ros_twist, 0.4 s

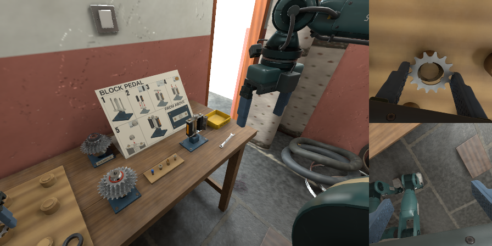R 335 -344 304, 0 0 -100, 0 -100 0, 110. L 476 329 55, 1 0 -100, 15 -99 0, 58. Base. Camera 110 -37 508, 75 -34 -56, -41 -91 0

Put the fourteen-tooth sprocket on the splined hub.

right_twist: {linear: {x: 0.000, y: 0.000, z: 0.000}, angular: {x: 0.00, y: 0.00, z: 0.00}}
right_gripper: {position: 0.110}
left_twist: {linear: {x: -0.001, y: -0.107, z: 0.106}, angular: {x: 0.01, y: 0.00, z: -0.43}}
left_gripper: {position: 0.048}
cmd_vel: {linear: {x: 0.000, y: 0.000}, angular: {z: 0.000}}
